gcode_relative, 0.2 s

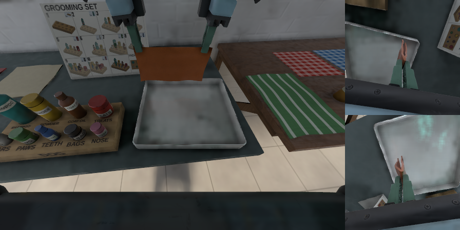R 614 -104 208, 0 10 -100, -100 0 0, 5. L 614 108 211, 0 -10 -100, 100 1 0, 5. Base. Head 0 54. Camera 221 -1 385, 58 0 -81, 0 -100 0

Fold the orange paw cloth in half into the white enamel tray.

T1 G91 G1 X0.0 Y0.0 Z0.0 A0.0 B0.0 C0.0 S4.6
T2 G91 G1 X0.0 Y0.0 Z0.0 A0.0 B0.0 C0.0 S4.2
M100 (base) 0.6 -15.1 -0.2
